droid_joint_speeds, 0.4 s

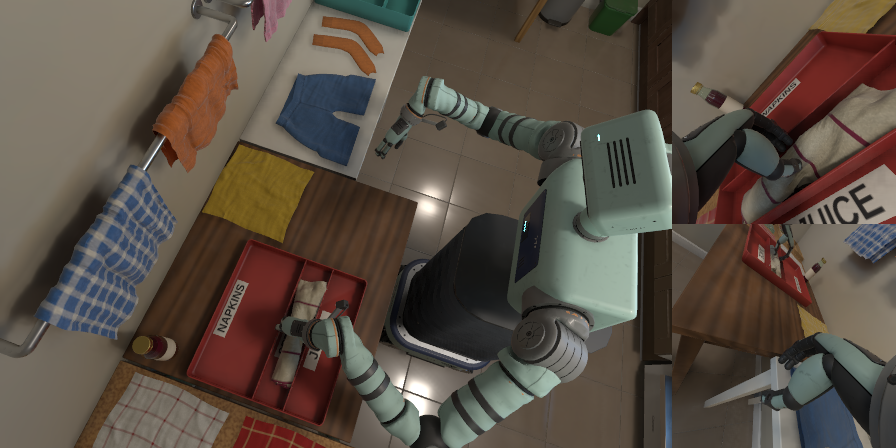R joints 30 42 -1 116 102 -110 17, 469 -232 88, 0 0 -100, 58 82 0, 43, tips 13 11 104, 18 67 105, 4 68 105. L joints 33 54 -15 105 65 -90 63, 556 336 47, 1 0 -100, -100 -9 -1, 21, tips 13 -22 104, 18 -56 105, 4 -57 105. Torso joints 202. Base. Camera 501 429 1024, 4 -38 -92, -95 -31 8

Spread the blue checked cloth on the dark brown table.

[0.00, 0.00, 0.00, 0.00, 0.00, 0.00, 0.00, 0.46, 0.000, 0.000, 0.000, 0.000, 0.000, 0.000, 0.000, 0.000, 0.000, 0.03, 0.07, 0.06, 0.06, 0.10, -0.01, -0.05, 0.74, 0.000, 0.000, 0.000, 0.000, 0.000, 0.000, 0.000, 0.000, 0.000, 0.000, 0.000, 0.000, 0.000]
